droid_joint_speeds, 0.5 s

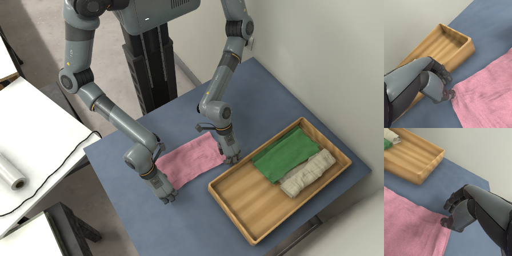R joints -3 29 -24 90 24 -42 26, 503 -250 851, -8 22 -97, 100 0 -9, 22, tips 17 28 123, 25 66 125, 6 66 125, -14 66 121. L joints 21 16 -63 76 -5 -58 71, 506 4 847, -8 0 -100, -100 3 8, 21, tips 17 -28 124, 25 -66 125, 6 -66 125, -14 -66 121. Torso joints 865. Base. Camera 863 -362 1938, -43 26 -87, 54 84 -1

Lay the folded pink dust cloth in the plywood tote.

[-0.14, 0.12, 0.04, 0.32, -0.03, -0.01, -0.04, 0.72, 0.000, -0.004, 0.000, 0.001, 0.004, 0.000, 0.000, 0.004, 0.000, -0.001, 0.006, 0.000, -0.14, 0.20, 0.06, 0.44, -0.19, -0.12, 0.02, 0.73, 0.000, 0.002, 0.000, 0.000, -0.002, 0.000, 0.000, -0.005, 0.000, -0.001, -0.006, 0.000, 0.000, 0.000, 0.000, 0.000]
